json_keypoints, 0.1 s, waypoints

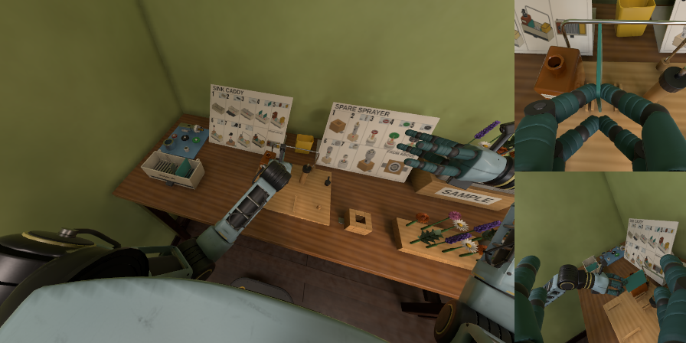R 478 -250 420, 31 95 -7, 86 -31 -41, 112, tips 19 -66 131, 19 66 131, -19 66 131, -19 -66 131. L 557 35 155, 71 -1 -70, -2 -100 0, 0, tips 19 5 131, 19 -9 131, -19 -7 130, -19 4 130. Base. Camera 124 17 697, 58 15 -80, 25 -97 0
{"right": {"points": [440.2, -363.7, 428.7, 421.4, -229.4, 447.6, 534.1, -270.5, 393.2], "thumb": [18.6, -65.9, 131.2], "index": [18.6, 65.7, 131.2], "middle": [-18.6, 65.7, 131.2], "ring": [-18.6, -65.7, 131.2]}, "left": {"points": [471.4, 36.5, 238.9, 557.0, 24.8, 155.0, 557.4, 44.8, 155.0], "thumb": [18.8, 5.4, 130.8], "index": [18.6, -9.0, 131.1], "middle": [-18.6, -6.7, 130.2], "ring": [-18.6, 4.0, 130.3]}, "base": [0.0, 0.0, 0.000]}

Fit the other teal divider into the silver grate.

{"right": {"points": [440.5, -363.5, 428.7, 421.7, -229.2, 447.4, 534.4, -270.4, 393.2]}, "left": {"points": [460.3, 65.5, 299.2, 544.8, 53.4, 214.3, 545.4, 73.8, 214.4], "thumb": [18.9, -7.4, 124.3], "index": [18.6, 11.1, 120.4], "middle": [-18.6, 10.3, 121.1], "ring": [-18.6, -13.5, 120.5]}, "base": [-0.1, 0.2, 0.000]}
